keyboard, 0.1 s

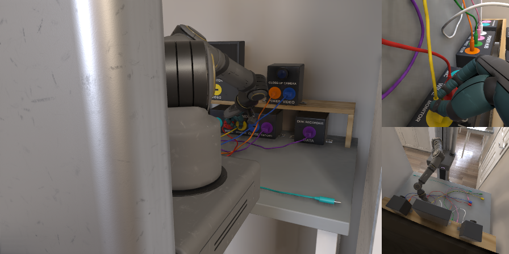R 153 316 1089, 33 78 54, -88 5 47, 1, tips 13 30 105, 13 48 106, 6 38 53. Base. Camera 363, -1 28 96, 100 3 0

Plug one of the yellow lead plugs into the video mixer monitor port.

> a1 r1 s2 z3 thumb 0 -5 1 index -1 6 1 middle 0 0 1
